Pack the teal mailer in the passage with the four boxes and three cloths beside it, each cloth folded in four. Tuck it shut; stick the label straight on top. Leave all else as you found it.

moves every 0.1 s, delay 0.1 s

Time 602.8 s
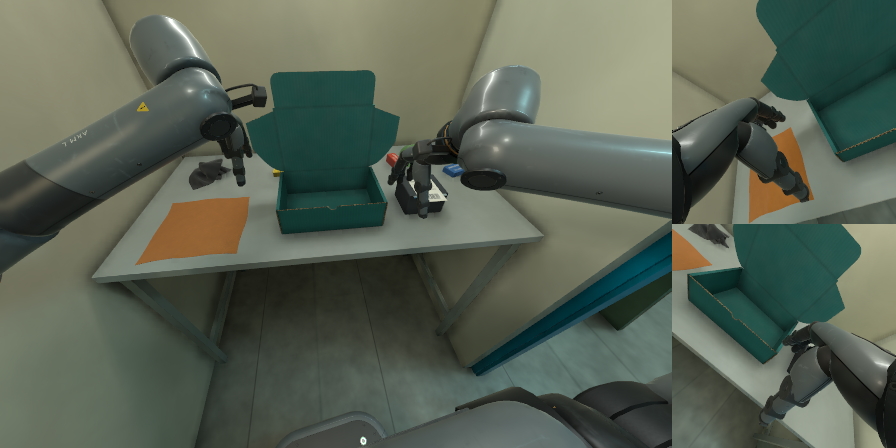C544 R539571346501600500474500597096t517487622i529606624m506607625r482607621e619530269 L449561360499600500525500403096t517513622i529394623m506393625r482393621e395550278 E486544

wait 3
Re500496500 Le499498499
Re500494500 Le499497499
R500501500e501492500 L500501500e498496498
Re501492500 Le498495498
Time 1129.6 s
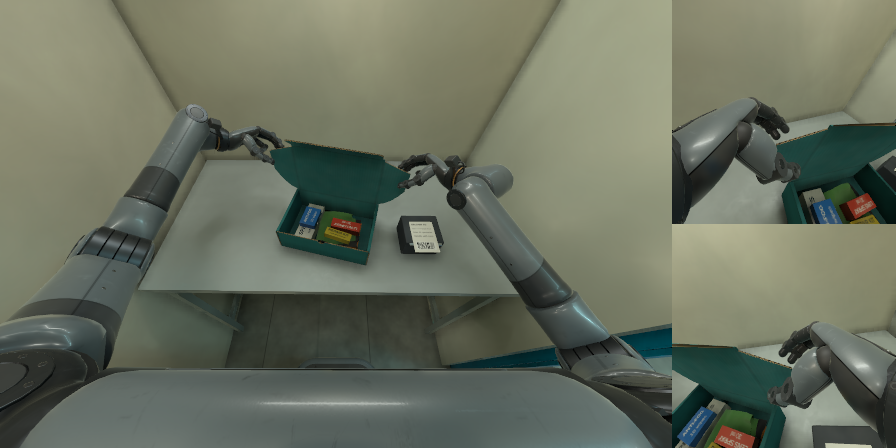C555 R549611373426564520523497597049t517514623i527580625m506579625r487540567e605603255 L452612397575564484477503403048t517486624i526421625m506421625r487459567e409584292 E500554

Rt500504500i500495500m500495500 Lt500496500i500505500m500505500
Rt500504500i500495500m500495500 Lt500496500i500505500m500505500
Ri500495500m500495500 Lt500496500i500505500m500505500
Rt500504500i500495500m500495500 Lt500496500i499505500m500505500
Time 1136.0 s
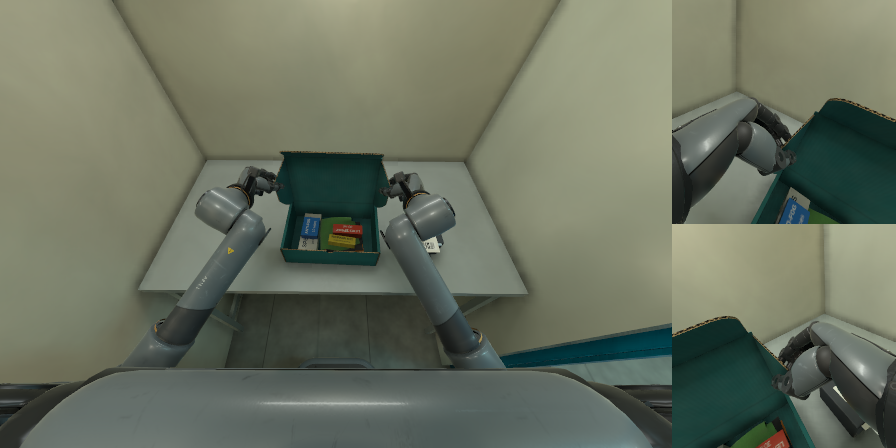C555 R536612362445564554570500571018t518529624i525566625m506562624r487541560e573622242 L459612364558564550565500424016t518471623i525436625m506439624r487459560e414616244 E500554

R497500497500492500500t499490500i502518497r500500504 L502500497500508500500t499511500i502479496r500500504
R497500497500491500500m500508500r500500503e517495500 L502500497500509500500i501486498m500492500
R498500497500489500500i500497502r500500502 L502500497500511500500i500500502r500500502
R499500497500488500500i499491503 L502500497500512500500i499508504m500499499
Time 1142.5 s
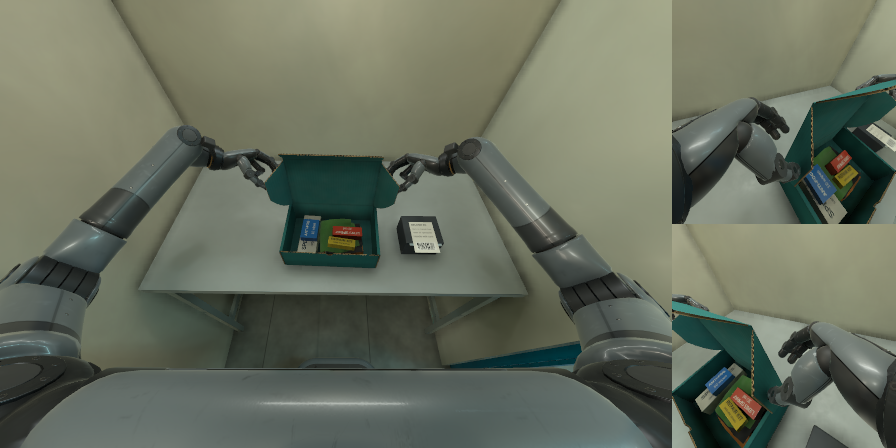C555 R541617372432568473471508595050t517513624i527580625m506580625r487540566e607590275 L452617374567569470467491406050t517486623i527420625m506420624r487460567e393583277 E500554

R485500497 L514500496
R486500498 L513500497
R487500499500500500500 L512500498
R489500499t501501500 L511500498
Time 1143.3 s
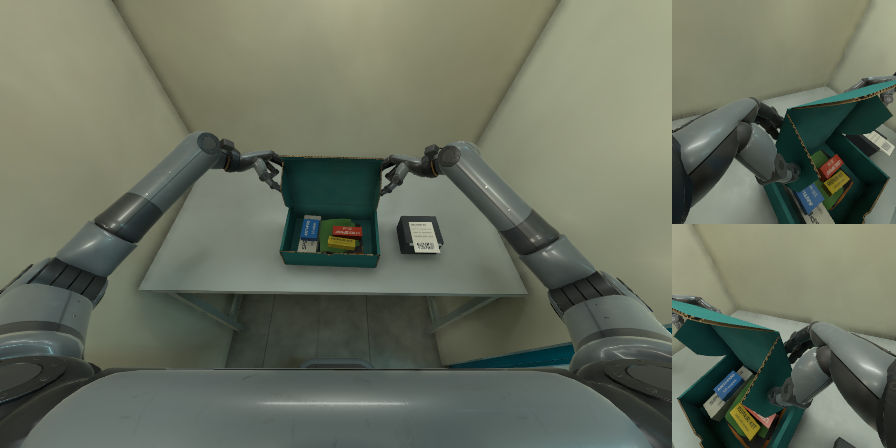C555 R531617371432569473471508595050t516513624i527580625m506580625r487540566e604592276 L463617372567569471467492406051t516487623i527420625m506420624r487460567e395585278 E500554

L501499499
Rt503502500
Li500501500
Rt503502500 Lt502499500
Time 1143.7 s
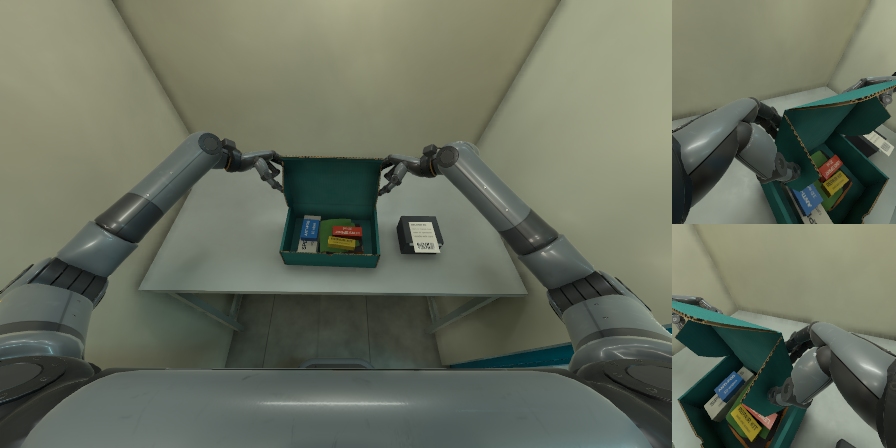C555 R530617371432568474471508595050t516513624i527580625m506580625r487540566e604592276 L463616372567569471467492406051t516487624i527420625m506420624r487460567e395585278 E500554

R499500496501500500500 L500501496501500500500
R499500492502500500500e507499493 L500501492502500500500e493499492
R500501489504500500500 L500501488504500500500t502498499
R500502487505500500500 L500502486505500499500
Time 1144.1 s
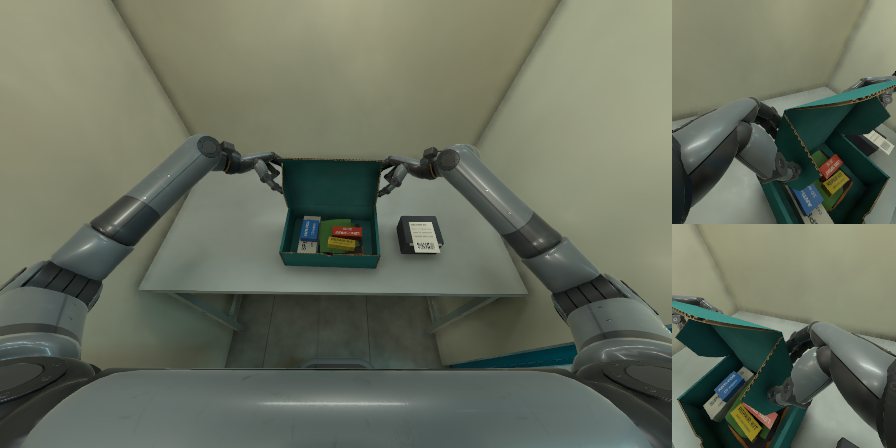C555 R530617369432569475471506595049t517514623i527580625m506580625r487540566e605591275 L463616370567569472467494406051t517487624i527420625m506420624r487460567e393585276 E500554

R499503486506500500500 L500503486506500499500
R499505485506501500500 L500505486506500500500
R500506485506501499500 L500506485507500500500t501499500i500502500
R499506485507500499500 L500506485507500500500
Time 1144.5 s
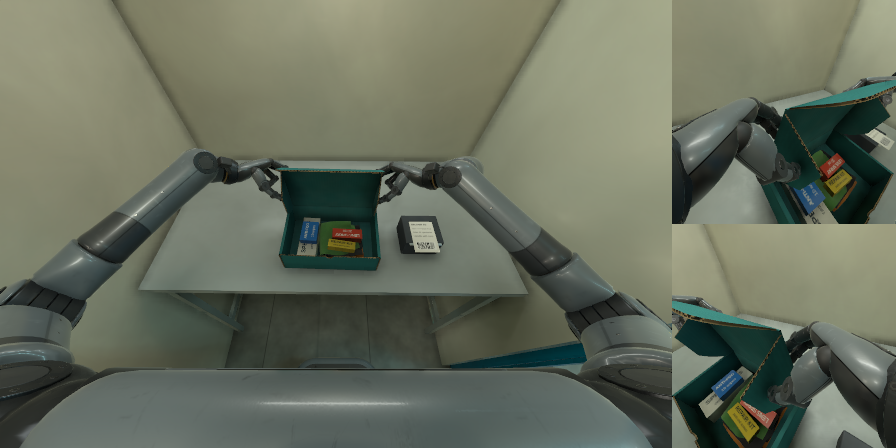C555 R530618363432571482471497596048t518515623i527580625m506580625r487540566e608593268 L463618365567571479467503406050t518487623i527419625m506420624r487460567e390586269 E500554

R499507486507500500500t501499500i500500499 L500507486506500500500
R499508486506500500500 L500507486506500500500t500498500
R499509487506500500500 L500508487506500500500
R499508488506500500500t500499501 L500509488506500499500t500498501m500500501
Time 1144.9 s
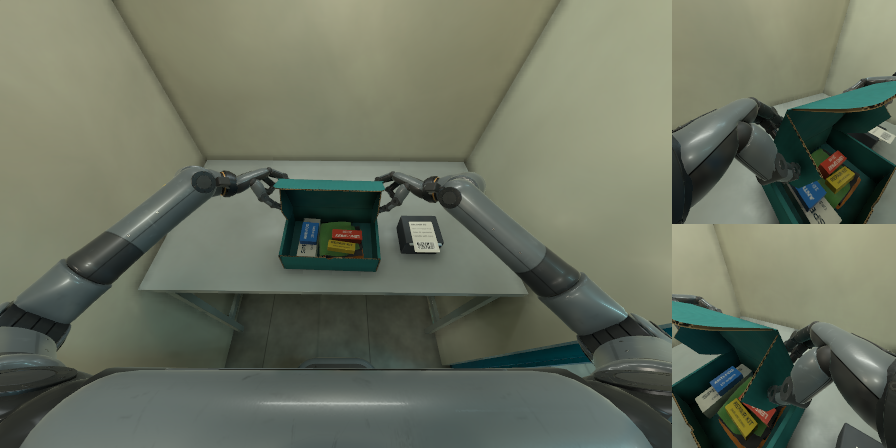C555 R530621358433573489471488595049t518514623i527580624m506580625r487540566e611595261 L463621359567573486467512406050t517487623i527419625m506420624r487460567e387587262 E500554

R500506492504500500500 L500506492504500499500i500503501
R500503496502500500500
Li500503500
L501501500
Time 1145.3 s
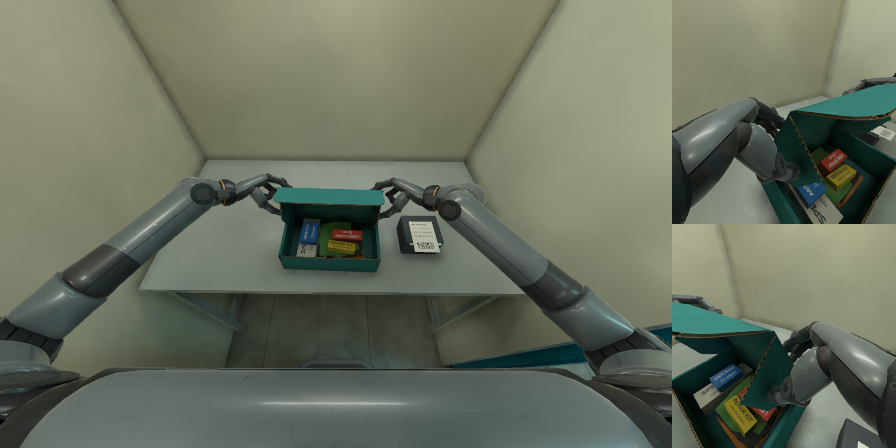C555 R530623355432573493471482594050t517514624i527580624m506580625r487540566e611596256 L463622357567573490467518407051t516487624i527420625m506419625r487460567e387589257 E500554

hold
Rt500500499
R499501499 L500502499
R499504497501501500500 L501504499501501500500t501498499m500501499
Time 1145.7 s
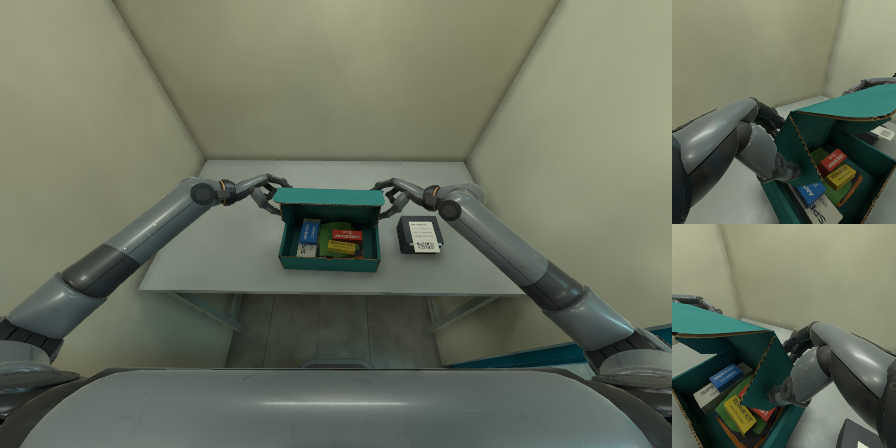C555 R530623355432573493471483594051t517513624i527580624m506580625r487540566e611596256 L463622356567573490467517407050t516487624i527420625m506419625r487460567e387589257 E500554

R499506494502501500500 L501507497502502500500
R499507492503501500500i500499501 L500508494503501500500
R499508491503501500500 L500508493504500500500
R499509490504500500500 L500508492504500501500t501497500
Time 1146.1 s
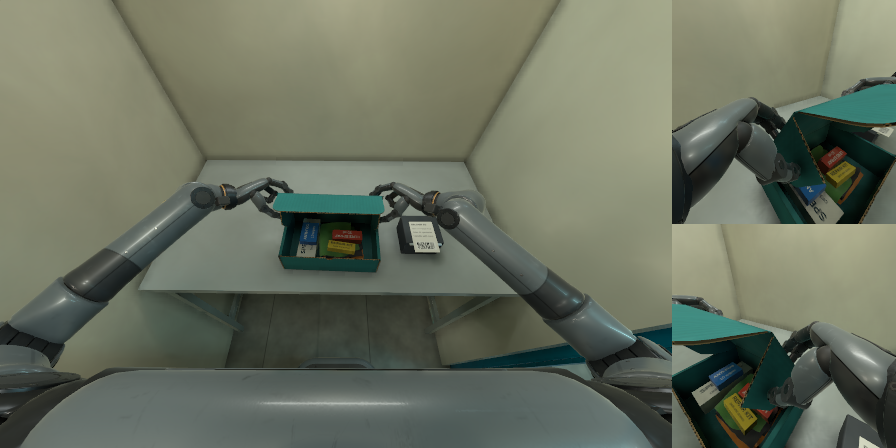C555 R530625353432574497472479594051t516513623i527581625m506581625r487540566e611597253 L463625355567573491466521408050t517487623i526421625m506420624r487460567e387590255 E500554

R499510490504500499500 L500508491504500500500i500501500
R499510490504500499500m500498500 L500509490505500500500
R499511490505500500500 L500509491505499500500
R499511490505500500500t501502501m500497500 L499509492505499500500m500501501
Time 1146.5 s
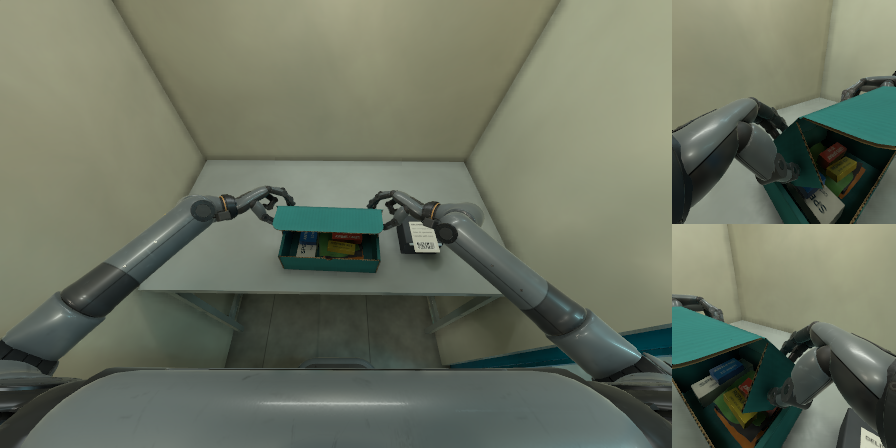C555 R530628349433574502472472592052t516512623i527580625m506582625r487540566e611598247 L463628351567574497466527410050t516486623i526421625m506419624r487460567e387592250 E500554

R499512490505500500500 L500510491505500500500t502498500i500500499
R499512490504500500500i500498499 L500510492505500500500m500502501
R499511492503500499500t502502500m500495500 L500509493504500499500i500499500m500502500
R499508495t502505499i500498499m500496499 L501505496502500499500
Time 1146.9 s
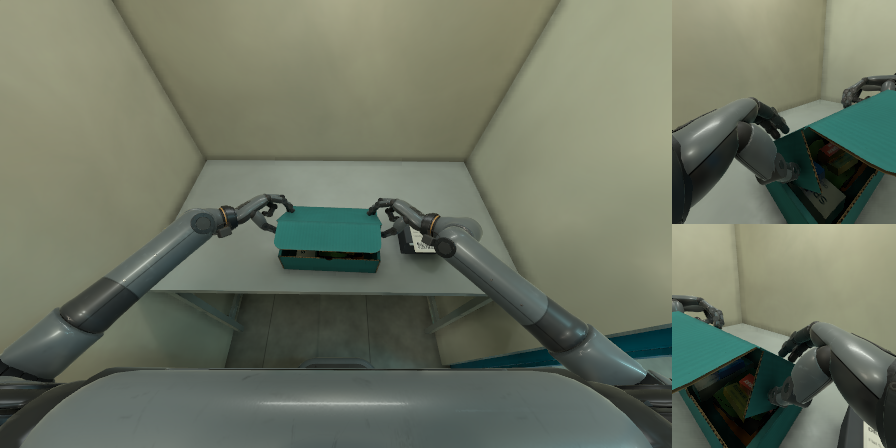C555 R530632346433573508472465589052t515513624i526579625m506583625r487540566e611599242 L463632348567574503466534412049t516486623i526421624m506419625r487460567e387593245 E500554

R499505497500500500500t502507499i500497500r500500498 Lt503498500
Ri500498500r500500497
hold
Rr500500497 L500500500m500502500
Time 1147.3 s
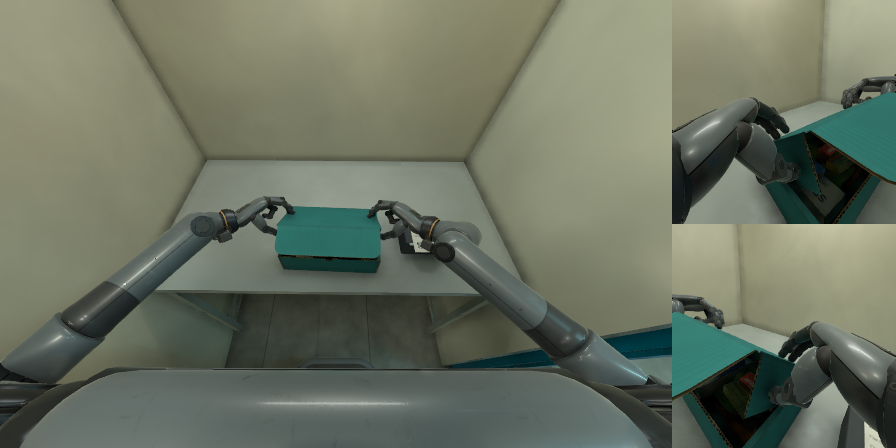C555 R530633345433573510472463589049t516515623i526578624m506584624r487540564e611600240 L463633347568574504466536413050t517487623i527420625m506420625r487460567e388594243 E500554

R501501499t501504500r500500497 L500500500500501501500
R505497499t501502500i500499500m500496500 L500500500500503505500
R510492500t501500500m500497500r500501499 L500499501500505508500
R512487500t501499500i500501500 L500499501500506509500m500503499
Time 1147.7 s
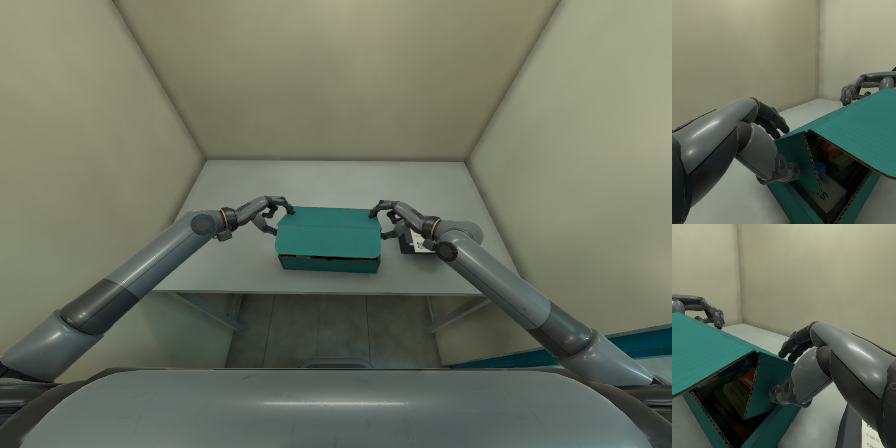C555 R531632345433574509472464589047t516516623i526578624m506582624r487540561e612599240 L463633347564577503462535414050t518486623i527420625m506419625r487460567e387594244 E500554

R510482498t501500500m500498500r500500501 L500499501500506510500
R507477497499501499500t500497500i500502500m500499500r500499506 L499499501500505508500
R503473495 L499499501499504506500t501498501
R498472493499501498500t500498500 L499500500
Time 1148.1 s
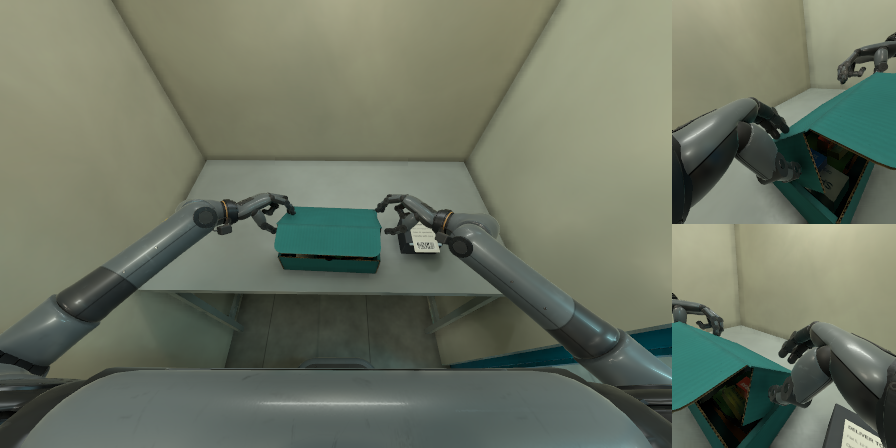C555 R535624344434574509473465590048t517515623i526579624m506580624r487540564e615594239 L462633348554584498451530418050t518486623i527420625m506419624r487460567e385590249 E500554

R491472491498502497500 Lt500499501m500504500
R481475489496504494500 L499501499500500500500t499501500
R473480487494506491500 Lt498501499
R466484487493508489500
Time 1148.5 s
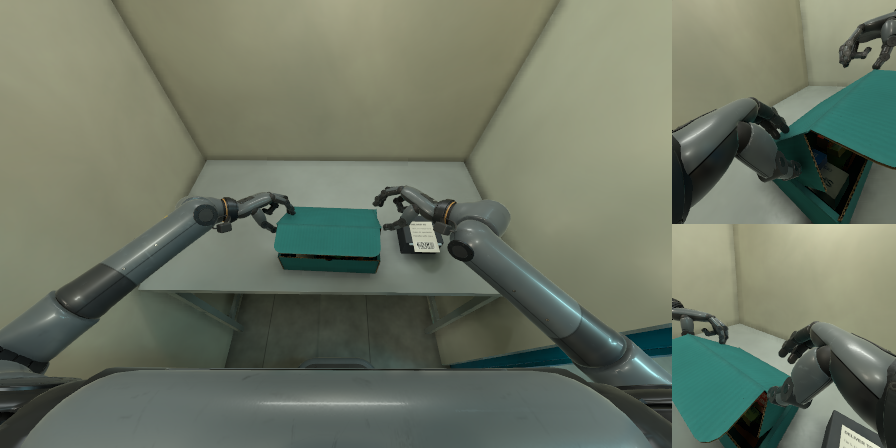C555 R529613339439579508475471592049t517514623i527579624m506580624r487540567e614596238 L462632348553585497449529419049t518485624i527420625m506419625r487460567e385589250 E500554

R462487489493509488500 L500501500
R459491491493508488500 Lt500501500
R459495492493508489500 Lm500504499
R458498494493508488500
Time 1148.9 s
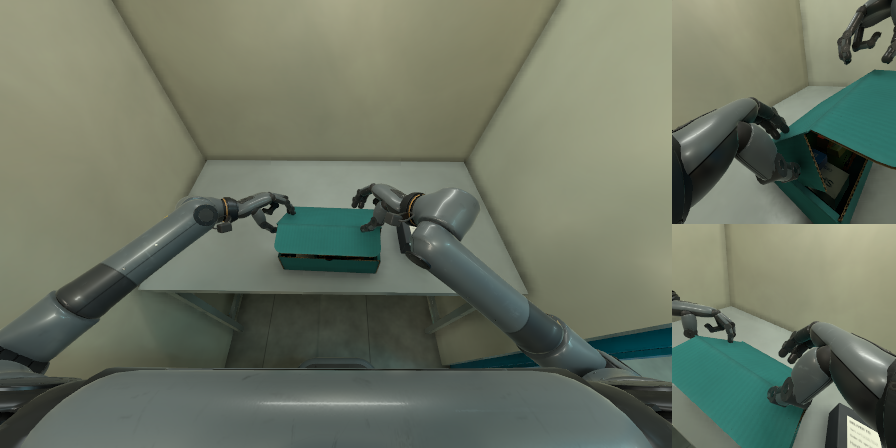C555 R514608334455589506483484597049t517514623i527579624m506580624r487540567e603606249 L462632348553585497449529419050t517486623i527420625m506420625r487460567e385589250 E500554

R457500495493508488500
R456501496493508488500
R456501496494508489500
R455502498495506490500
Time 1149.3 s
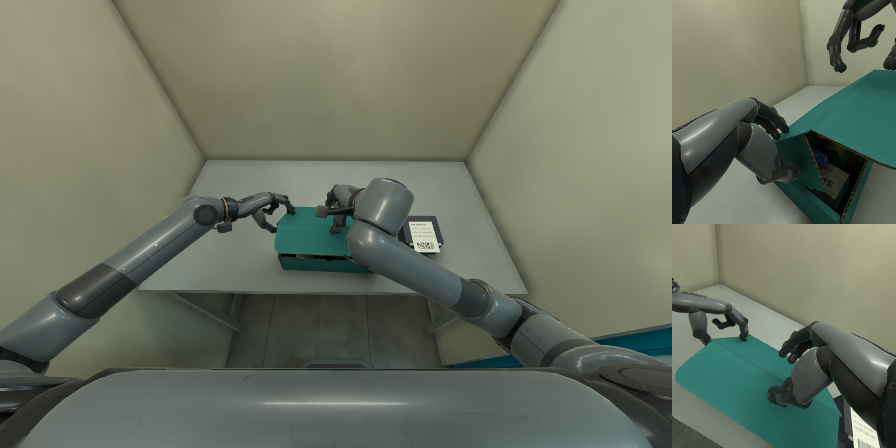C555 R496609332471596502494496600049t517514623i527579624m506580624r487540567e586610270 L462632348553585497449529419050t517487624i527420625m506420624r487460567e385589250 E500554

R455503500495505492500
R458504501495505492500
R463506502495505493500e463485525
R473508502e482483522
